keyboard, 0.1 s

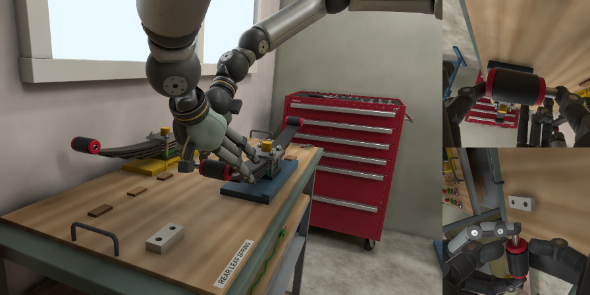R -41 177 655, -30 70 -64, 30 71 64, 24, tips 0 -22 129, 23 95 135, 0 20 131, -23 102 129. L -3 196 599, 27 77 58, -94 7 34, 72, tips 0 52 147, 23 -75 146, 0 -38 149, -23 -76 146. Base. Camera 343, 1 26 97, 100 -5 0

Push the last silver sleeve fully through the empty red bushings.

L> x28 thumb 0 -3 -4
